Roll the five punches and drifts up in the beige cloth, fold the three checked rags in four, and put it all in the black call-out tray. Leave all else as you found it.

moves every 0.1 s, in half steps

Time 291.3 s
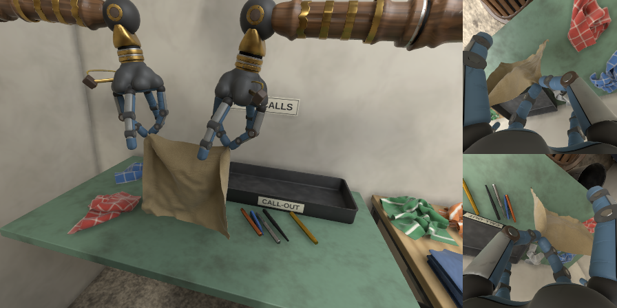C522 R500550387483599504414483549000t500490675i615500677m500508674r384500677e606480340 L443550401516599496401516499000t500511675i616500677m499491675r373500673e329473389

hold
hold
hold
hold
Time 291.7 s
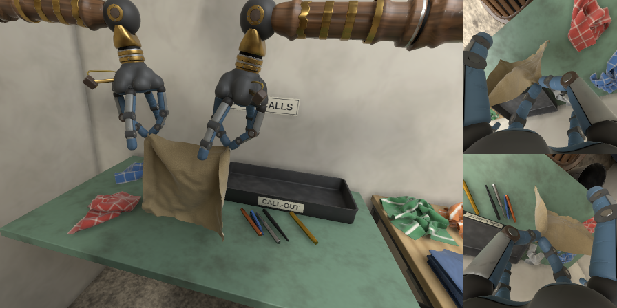C522 R500550387483599504414483549000t500490675i615500677m500508674r384500677e606480340 L443551401516599496401516499000t500511675i616500677m499491675r373500673e329473389

hold
hold
hold
hold
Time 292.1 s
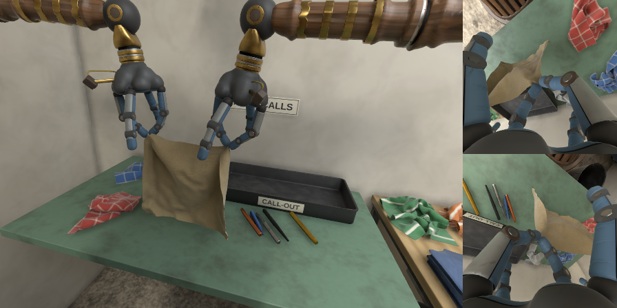C522 R500550387483599504414483549000t500490675i615500677m500508674r384500677e606480340 L443551401516599496401516499000t500511675i616500677m499491675r373500673e329473389

hold
hold
hold
hold
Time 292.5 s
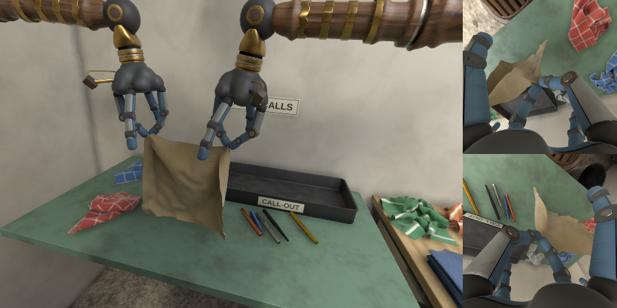C522 R500550387483599504414483549000t500490675i615500677m500508674r384500677e606480340 L443551401516599496401516499000t500511675i616500677m499491675r373500673e329473389

hold
hold
hold
hold
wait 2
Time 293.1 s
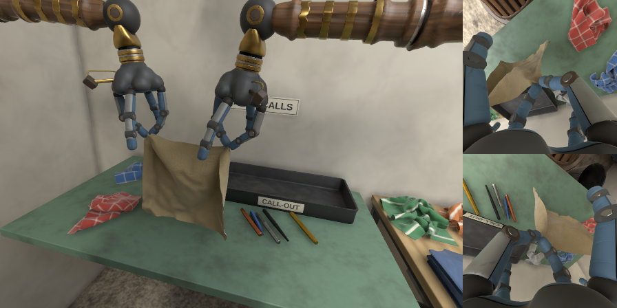C522 R500550387483599504414483549000t500490675i615500677m500508674r384500677e606480340 L443551401516599496401516499000t500511675i616500677m499491675r373500673e329473389

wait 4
R502496498 L500494498
R504492496 L498492498
R504488496 L496488500
R506484494 L494484500
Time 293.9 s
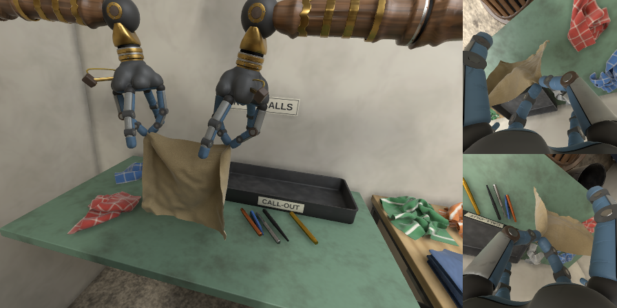C522 R500549387483599504414483549000t500490675i615500677m500508674r384500677e607479340 L443550401516599496401516499000t500511675i616500677m499491675r373500673e329472389

R508484494 L492482500
R508484494 L492482500
R506484494 L494484500
R506484496 L494484500
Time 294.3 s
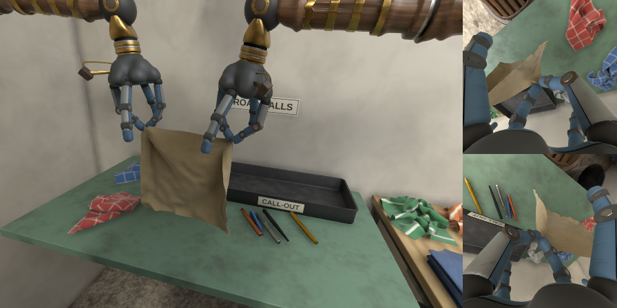C522 R502546386483598504414483549000t500490675i615500677m500508674r384500677e608478338 L441546401516599496401516499000t500511675i616500677m499491675r373500673e327470388

R506488496e504486498 L494488500
R504492496 L496490500
hold
R500498498
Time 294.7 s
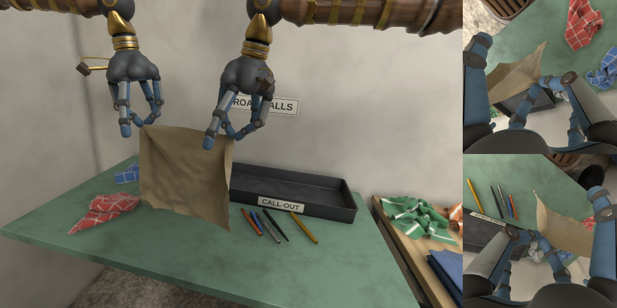C522 R503544386483599504414483549000t500490675i615500677m500508674r384500677e608475338 L440544402516599496401516499000t500511675i616500677m499491675r373500673e326469387

hold
hold
hold
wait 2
R492498494498506502500 L496498504500506500500
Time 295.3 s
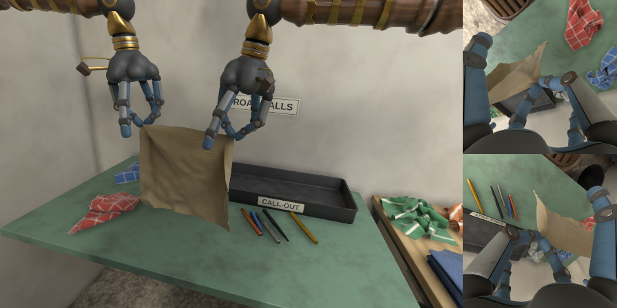C522 R502544386483599504415483550000t500490675i615500677m500508674r384500677e608475338 L440544402516599496401516499000t500511675i616500677m499491675r373500673e326469387

R480498491498510502500 L487498513500512500500
R467498488498516504500 L479500523502518500500
R457498484498520504500 L474500531504522500500
R453500483498522506500 L472500532504524500500
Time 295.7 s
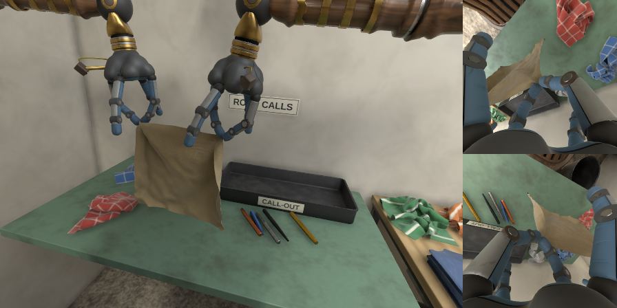C522 R496544384481598504421483559000t500490675i615500677m500508674r384500677e605478342 L436544407516599495402516512000t500511675i616500677m499491675r373500673e324468385

R453500483496522506500 L472498532502524500500
R453498483496522506500 L476498533502524502500e498488500
R453498485498522506500 L478498533504526502500e502490502
R453498487498522506500 L478498531504526502500e498494500
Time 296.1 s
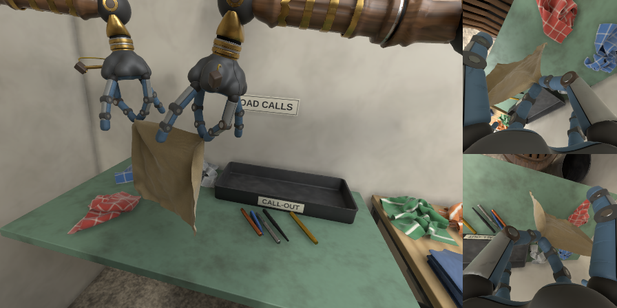C522 R484544381478597505435481574000t500490675i615500677m500508674r384500677e600482347 L430544416514599494407515533000t500511675i616500677m499491675r373500673e323467384

R451500487496522506500 L480498527504524502500e500492502
R449500487496522506500e470516528 L480498527504524502500
R451498489496522506500 L482498527504524502500
R451498489496522506500 L484498527504524502500
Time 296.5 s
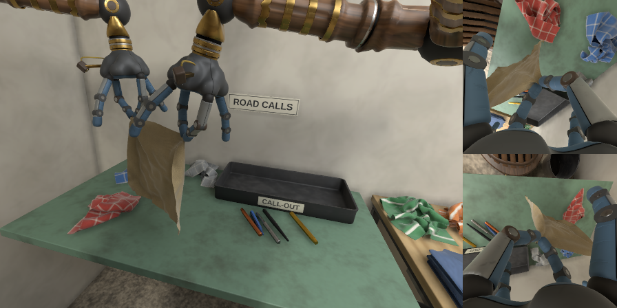C522 R472544379475597506450482585000t500490675i615500677m500508674r384500677e592485354 L425544422512599494415513551000t500511675i616500677m499491675r373500673e322465384

R451500489496520506500 L485500525504526502500
R451498489496520506500 L487498525504526502500
R450498491496522506500 L487498523504524502500
R450498493496522508500e463516522 L489498521504524502500
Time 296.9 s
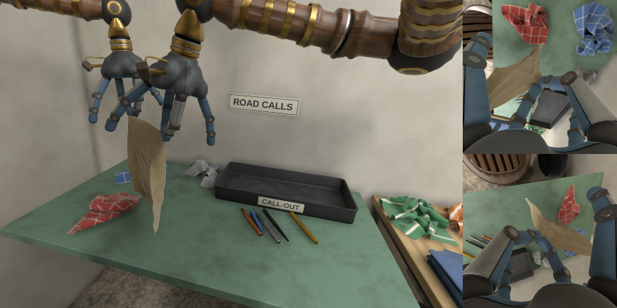C522 R460544377473596506465484592000t500490675i615500677m500508674r384500677e583489360 L422544429509599494426511567000t500511675i616500677m499491675r373500673e323465385

R448498493496520508500 L489498521504524502500
R448498493496520506500 L493498520504524502500
R450500493496520506500 L495498518506524502500
R450500493496522508500 L495498518504524502500e508492508
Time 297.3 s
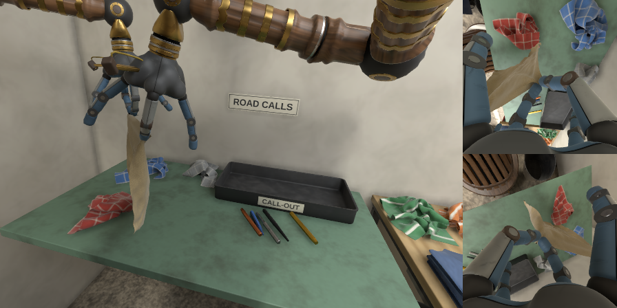C522 R450544377470595507479486597000t500490675i615500677m500508674r384500677e574493365 L420544433507600495438508578000t500511675i616500677m499491675r373500673e324464386

R450498493494522508500 L495496516504524502500e511490511
R450498497494520506500 L497496516504524502500e511494511
R448498497496520506500 L497498516504524502500
R448498497496520506500 L497498514502524502500
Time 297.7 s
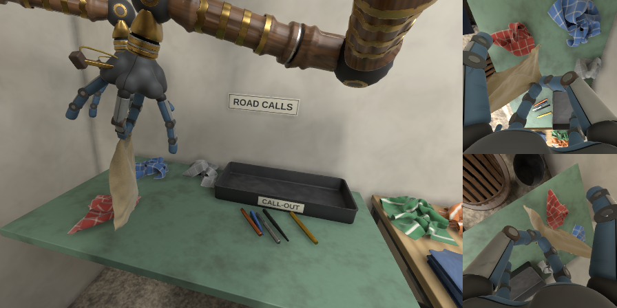C522 R437544376467594508498491600000t500490676i615500677m500508674r384500677e563497369 L418544438504600496456505590000t500511675i616500677m499491675r373500673e326462387

R450500497494522508500e459514512 L497498512502524502500
R452500497494522508500 L499498510504524500500
R452498499496522508500 L502498508504524500500
R452498499496520506500 L504498506504526502500
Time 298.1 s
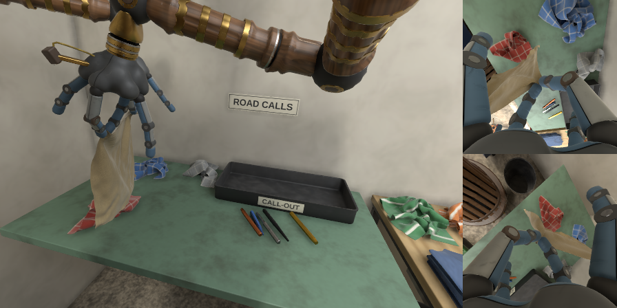C522 R425544377464593509515496599000t500490676i615500677m500508674r384500677e553500372 L418544441503600497474503597000t500511675i616500677m499491675r373500673e327462388

R454500501494520506500 L506498504504526502500
R456502504492520506500e462514506 L506500504502524502500
R456502502494520506500e464512506 L506502504502524502500
R458502502494520508500e464516502 L506504502502526500500
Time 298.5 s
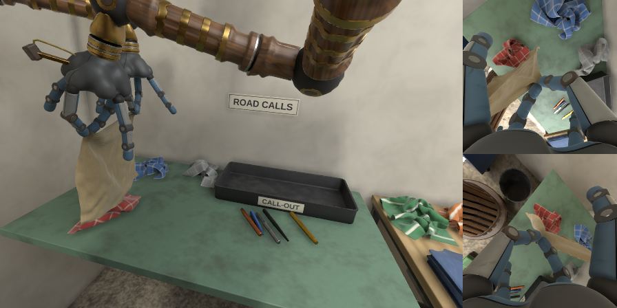C522 R415544378462592509530503595000t500490676i615500677m500508674r384500677e544503374 L419545442501600498494502600000t500511675i616500677m499491675r373500673e329462390

R458504504494520508500e466518500 L506504500502526500500
R460506504494520506500 L508504498502524500500
R462506502494520506500 L510504499502524502500
R470504502496516506500 L508504496502520502500
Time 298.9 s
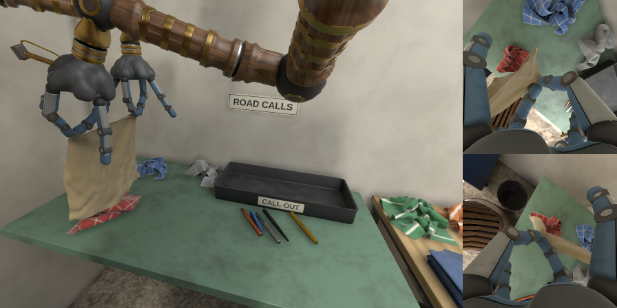C522 R406546379460591510544510589000t500490676i615500677m500508674r384500677e536507374 L420546443500600499513501599000t500511675i616500677m499491675r373500673e330462391

R480502501496512504500 L506500496502512500500e504494504
L504498496502506500500
hold
R502496498 Lm501507496
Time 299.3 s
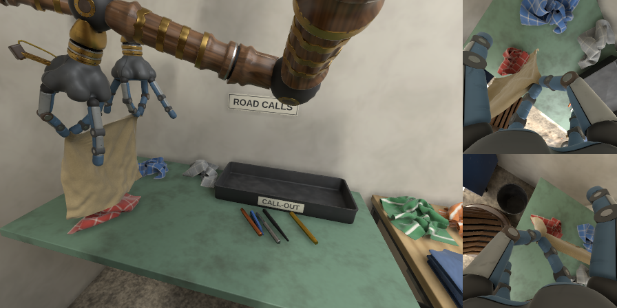C522 R404546380459591510547512587000t500490676i615500677m500508674r384500677e533509374 L420547442500600500517500599000t500511675i616500677m499491675r373500673e331461391

hold
hold
hold
R508506494 L508504496500502500500
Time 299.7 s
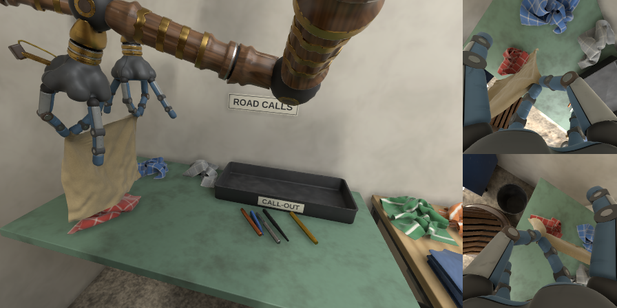C522 R404546380459591510547511587000t500490676i615500677m500508674r384500677e533509374 L420547443500600500517500599000t500511675i616500677m499491675r373500673e330461391

R514512493e514500495 L516510495
R525518489500500498500 L525518491500504500500
R531522488500500496500 L531522490500506500500
R533528486500500496500 L535526488500506500500
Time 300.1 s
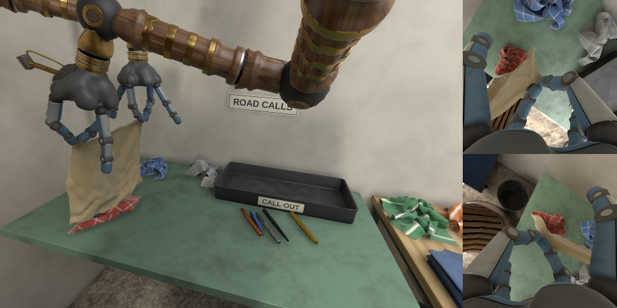C522 R409551378461591510548510587000t500490676i615500677m500508674r384500677e537510372 L426551441500600499521500598000t500511676i616500677m499491675r373500673e334464394

R535526488500498496500 L535524490500506500500
R535524488500498496500 L535524490502506500500
R535524486498500494500 L537524488502506500500
R537524488498502494500e525502491 L539522486
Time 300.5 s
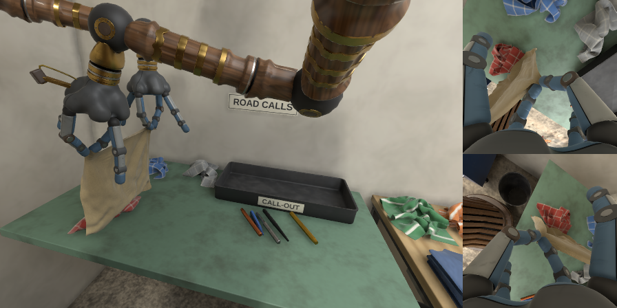C522 R416556376463593510547509588000t500490676i615500677m500508674r384500677e543513369 L432557440500600500524500597000t500511676i616500677m499491675r373500673e339468397

R537522488498500494500 L539520488
R539520488498500494500 L539520488
R539520486498500492500 L539520488
R537520488498500494500 L537520488
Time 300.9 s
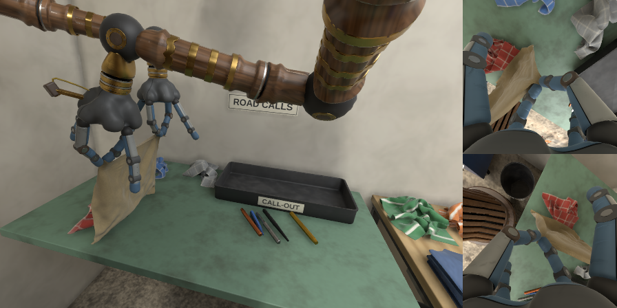C522 R425562374468594509548508587000t500490676i615500677m500508674r384500677e549514367 L442562437500600500525500597000t500511676i616500677m499491675r373500673e345472401

R535522488498500494500 L537522488e531514516
R537526488498500494500 L537524488
R535526488498500494500e523500491 L535524488
R535526490498500494500 L535526488
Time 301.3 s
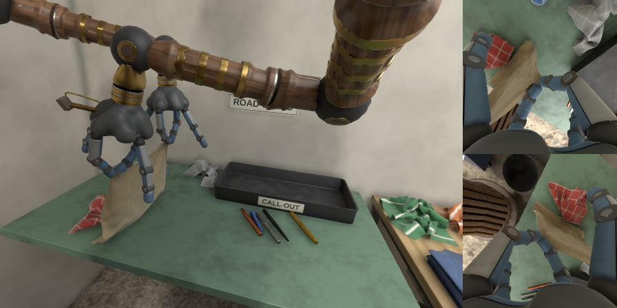C522 R433568372472596508548507587000t500490676i615500677m500508674r384500677e554516364 L449568435500600500525500597000t500511676i616500677m499491675r373500673e352475404

R533526490498500494500 L535526490
R533528488498500494500 L533526490
R531528488498500494500 L533528490
R533528490 L533528488
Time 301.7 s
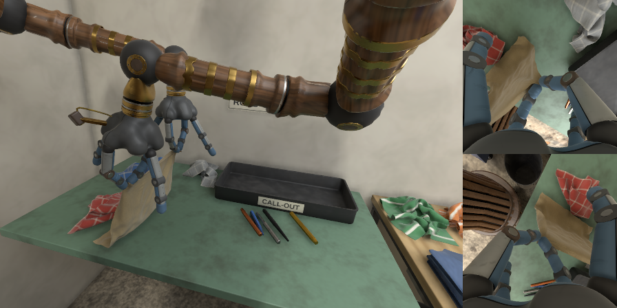C522 R440575370476597507548506587000t500490676i615500677m500508674r384500677e559517361 L457575433500600500525500597000t500511676i616500677m499491675r373500673e358480406

R533528490498500496500e525502485 L533528488
R533528490498500494500e523500489 L533528490
R533528490e523502487 L533528490
R533528490498500496500e523504485 L533526490
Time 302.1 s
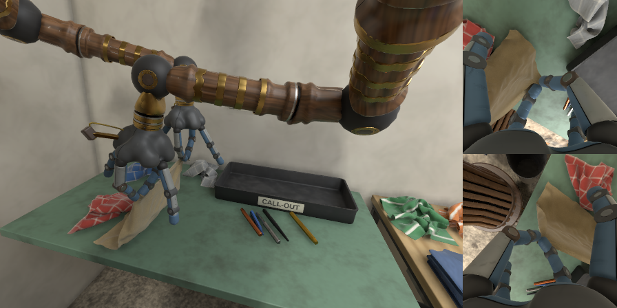C522 R447581368479598506548505587000t500490676i615500677m500508674r384500677e564518358 L464581431500600500525500597000t500511676i616500677m499491675r373500673e364485408

R533528490498500494500e521502487 L535526488
R533528490498500494500e519502487 L533528490
R531530488498500494500e519502487 L533528490
R531530490 L533528490
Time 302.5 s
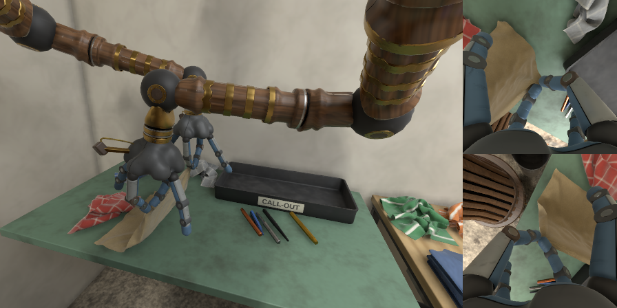C522 R454588366483598504548504587000t500490676i615500677m500508674r384500677e569519355 L471588430500600500525500597000t500511676i616500677m499491675r373500673e372489409

R533530490500500494500 L533528488
R533528490498500494500 L531528490e536516504
R531528490498500494500 L531528490
R531528490 L533528490
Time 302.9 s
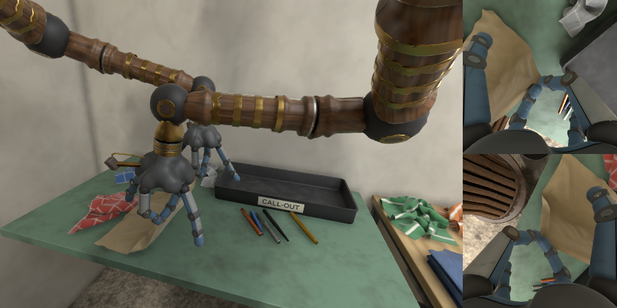C522 R461595365487599504548503587000t500490676i615500677m500508674r384500677e573520351 L478595428500600500525500597000t500511676i616500677m499491675r373500673e379493409

R533528490498502496500 L533528490
R533528490498502494500e517496491 L533528490
R531528490498500494500 L533528488
R531528490498500494500 L533526488
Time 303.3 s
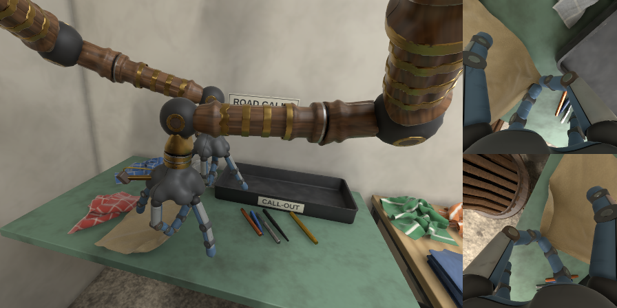C522 R468601363491600503549502587000t500490676i615500677m500508674r384500677e577520348 L485601426500600500525500597000t500511676i616500677m499491675r373500673e387497409

R533526488498500494500 L533526490
R533526490500500494500 L535526490
R535526490500500496500 L533524490
R535524490498500496500e521492487 L533522490e540512498
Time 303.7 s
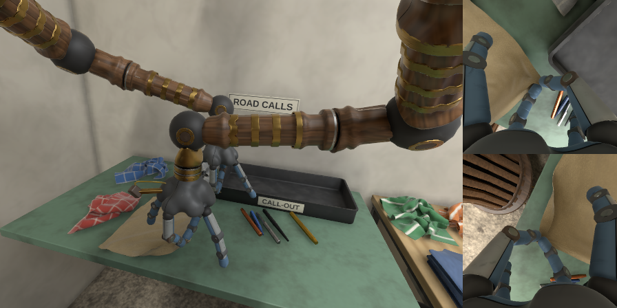C522 R475607361494600502549501587000t500490676i615500677m500508674r384500677e581521345 L492606424500600500525500597000t500511676i616500677m499491675r373500673e394502409

R535524490498500496500e521492489 L535524488
R533524490498500496500e519494489 L535524488
R535524488498500496500e519496487 L535524488
R535522488500500496500e519494485 L535520490
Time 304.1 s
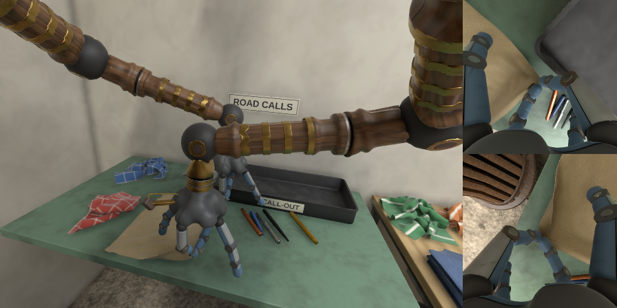C522 R484613359497600501549500587000t500490676i615500677m500508674r384500677e585519342 L501613422500600500525500597000t500511676i616500677m499491675r373500673e403505408

R533522488500500496500 L535520490
R527516491498500496500 L529514490
R518510495 L518510493
R508504496500500498500
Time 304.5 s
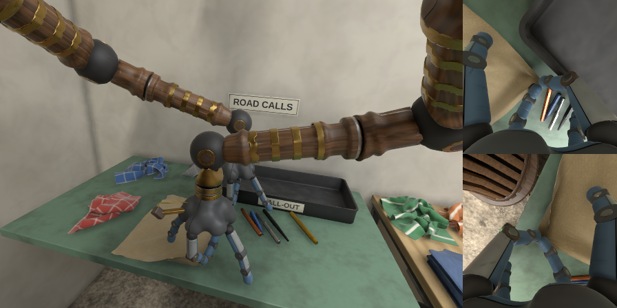C522 R490616358499600500549500587000t500490676i615500677m500508674r384500677e588518339 L506616420500600500525500597000t500511676i616500677m499491675r373500673e410507406

L500500498
R498498498
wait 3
L498498500
R496498498
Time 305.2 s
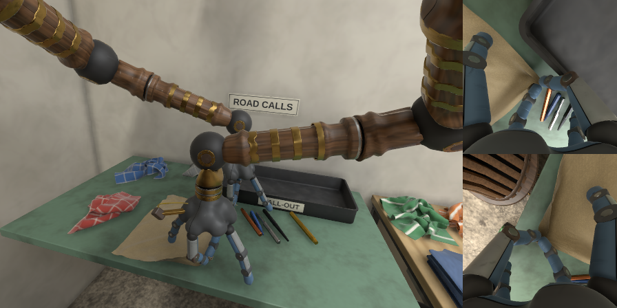C522 R490616358500600501549500587000t500490676i615500677m500508674r384500677e588518339 L506616420500600500525500597000t500511676i616500677m499491675r373500673e410507406

hold
hold
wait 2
R500500496 L498498498
R498502494 L498498496
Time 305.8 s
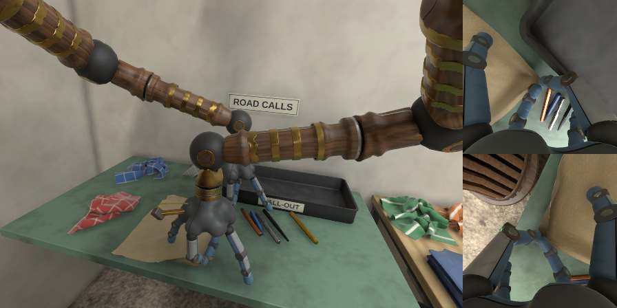C522 R489616357500600501549500587000t500490676i615500677m500508674r384500677e588519339 L506616420500600500525500597000t500511676i616500677m499491675r373500673e410507406

R499504490 L498496492
R499504488 L499496488
R499504486 L499496488
R499504486 L497496490
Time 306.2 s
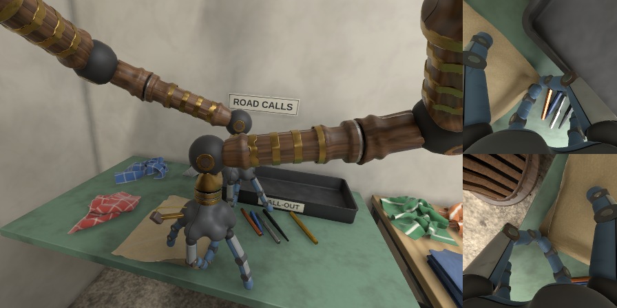C522 R489617355500600501549500587000t500490676i615500677m500508674r384500677e588520338 L506615419500600500525500597000t500511676i616500677m499491675r373500673e409507406

R501504488 L498496492
R500504492 L498496494
hold
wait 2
Rt500503498i503500499m499495497r497500499 Lt500497498i503500499m501505497r495500497
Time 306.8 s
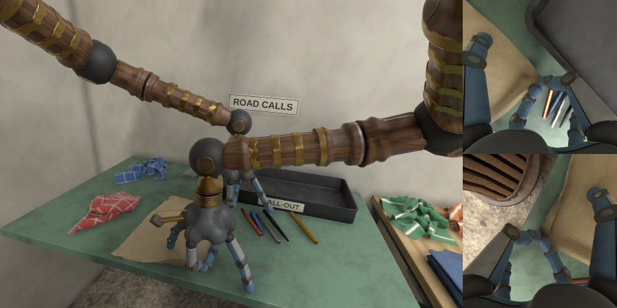C522 R490618354500600501549500587000t500490676i615500677m501508674r384500677e588520337 L506615417500600500525500597000t500511676i616500677m499491675r373500673e409507406

Rt500499500i513500493m499501500r486500492 Lt500501500i514500492m501499500
Rt500494502i525500485m500508503r476500486 Lt500506502i524500485m501493503r488500491
Rt500492503m500510504r480500488 Lt500507503i522500486m501490504
R498498498i516500489m500510504r484500489 Lt500506503i516500489r492500494
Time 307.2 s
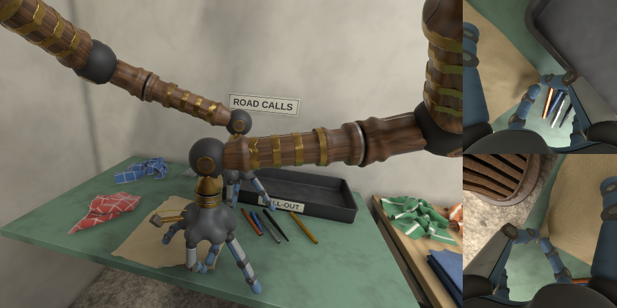C522 R490618354500600501549500587006t500486677i632500668m500512676r367500668e588520337 L506615418500600500525500597006t500514677i632500668m500488676r366500667e409507406

Ri509500493m500505502r493500494 Li509500493r490500492
Ri507500495r495500495 Li506500495
Rr495500496
Lr497500497
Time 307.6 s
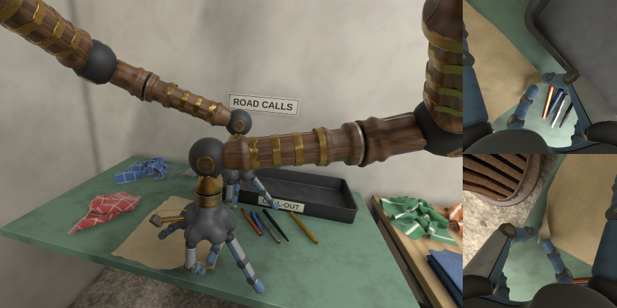C522 R490618354500600501549500587018t500481679i645500658m500518678r359500662e588520337 L506615418500600500525500597017t500519679i645500659m500482678r356500660e409507406

hold
Rr495500496
R500498496 L504496496r497500497
R504494492r498500498 L514492493r496500496
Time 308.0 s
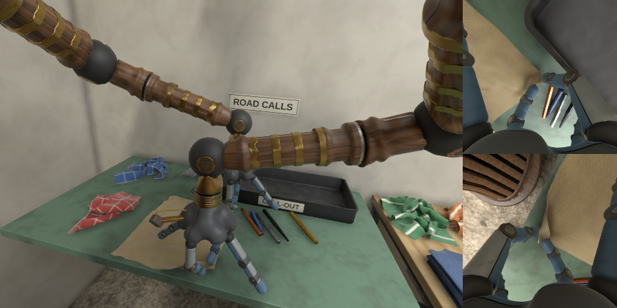C522 R490618354500600501549500587018t500481679i646500657m500518678r355500659e589520337 L506615417500600500525500597018t500519679i646500658m500482679r357500660e409507406

R517486489 L519480491
R533472488500498500500e533468492 L517466491500498500500
R543462488500496500500e540454492 L504456492500492500500e501478510
R547458491498494498500 L488454495500486500500
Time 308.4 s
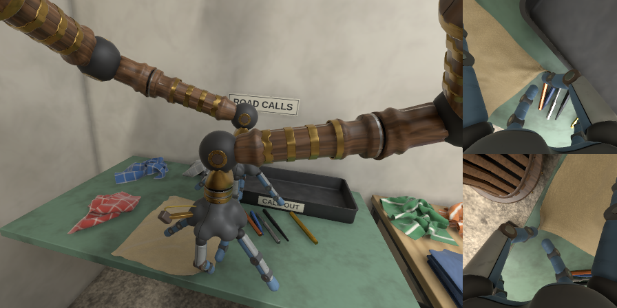C522 R496613352499600501548499588018t500481679i646500657m500518678r354500658e595514335 L510608416500600500522500598018t500519679i646500658m500481679r357500660e411504407

R546458493498492498500 L474456497498484500500
R546460495498492500500 L466458500498484500500
R546466495498492500500 L462462500500484500500
R544472494500490498500 L462470500500480500500
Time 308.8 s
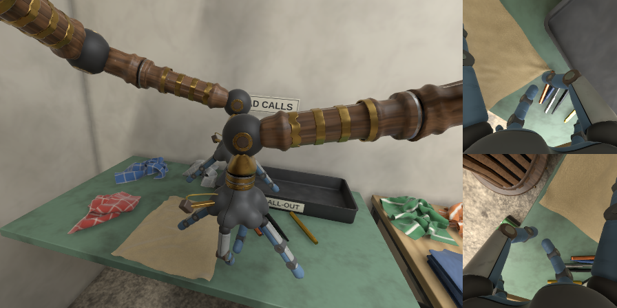C522 R507604350499600500542500591018t500481679i646500657m500518678r354500658e604503331 L503599416500600500510500600018t500519679i646500658m500481679r357500660e403501409

R540480496500488498500e527452491 L460476500500476502500
R534486496498486500500e522452495 L456480500498472502500
R532488496500486500500 L448484499498470500500
R532488496500486498500 L440486499500470500500e444496497
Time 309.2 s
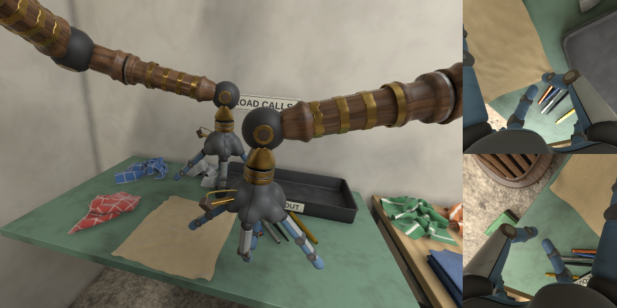C522 R516601350500600500533500595018t500481679i646500657m500518678r354500658e610494328 L494595416500600500489500599018t500519679i646500658m500481679r357500660e392501409

R532488496500486498500 L436486498500472500500
R530488496500486500500 L436486500500474500500
R530490496500488500500 L436488500500476502500
R528492496500488500500 L436488500498478502500
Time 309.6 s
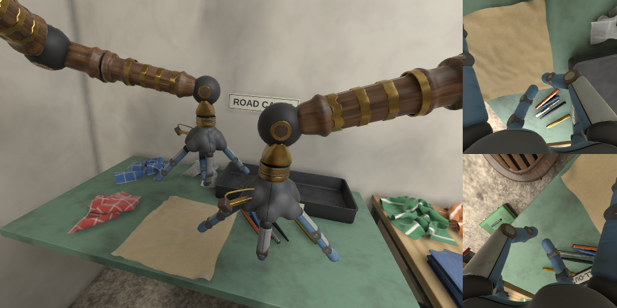C522 R523598349500600500522500597018t500481679i646500657m500518678r354500658e615486324 L480592416500600500468500595018t500519679i646500658m500481679r357500660e378500407

R528492496498490500500 L436490500498478500500
R528492496498490500500 L436490500500478500500
R526492497500488498500e508464496 L436490498500478502500e447494485
R526492495500488498500e508466496 L436490498500478502500
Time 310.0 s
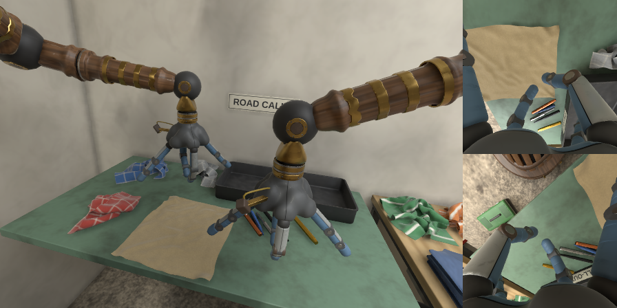C522 R529597349500600500514500599018t500481679i646500657m500518678r354500658e617479322 L466590416500600500452500588018t500519679i646500658m500481679r357500660e364500403

R524494495500490500500e510466493 L436492498500478502500
R524494497500490500500e508470492 L436492498500476500500
R522492499500488500500e506468496 L436490500500476500500
R522492499500486500500e504470496 L434492500498474502500
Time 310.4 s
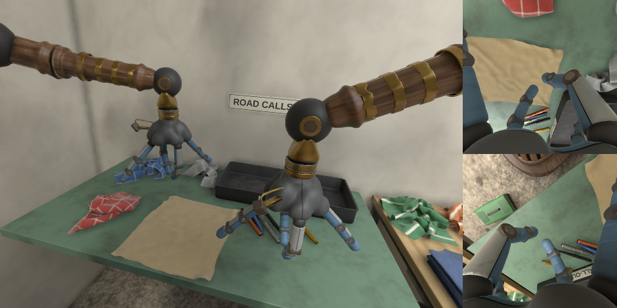C522 R535596348500600500505500600018t500481679i646500657m500518678r354500658e619472320 L452588417501600500437500578018t500519679i646500658m500481679r357500660e351500397

R520494499500486500500e504470498 L434494498498472502500
R520496499500486500500e502476498 L436494496500474500500
R520494499500484498500e502472502 L436494496500474500500
R520494499500484498500 L436494498500474502500
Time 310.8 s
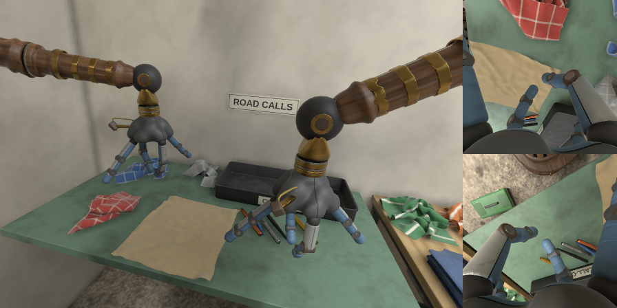C522 R540595348500600500493500600018t500481679i646500657m500518678r354500658e620466319 L438587416500600500422500563018t500519679i646500658m500481679r357500660e338500389

R518494501500484500500 L436494496500474502500
R518494501500484500500e505486490 L436494496500472500500
R518494501500482500500e509492482 L436494498500472500500
R518496501500482500500e507496484 L436494496500472500500
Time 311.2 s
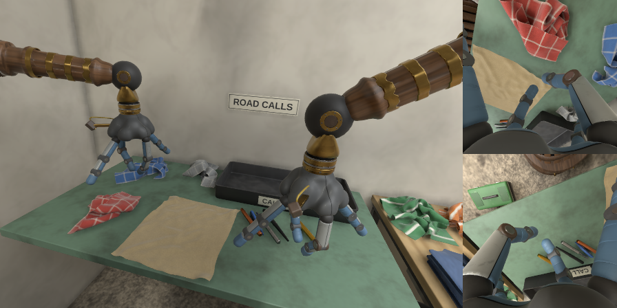C522 R544593349500600500480500598018t500481679i646500657m500518678r354500658e621462316 L424586416500600500411500545018t500519679i646500658m500481679r357500660e327500379

R516496501500482500500e504492492 L436496496500472502500
R514494501500482500500e502490492 L436496496500472502500
R512496503500482500500e505504486 L436496496500470500500
R510498503500482500500e507508484 L436496494500470500500
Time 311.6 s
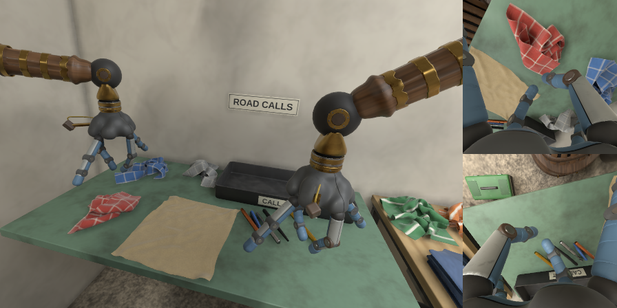C522 R547593350500600500466500594018t500481679i646500657m500518678r354500658e623461313 L409586416500600500403500524018t500519679i646500658m500481679r357500660e317500368

R508498502500484500500e502500496 L446496495500474500500
R506498502500488500500 L460498496498480502500
R502500500500492500500 L476500499498488502500
R502500500 L490500499500494500500
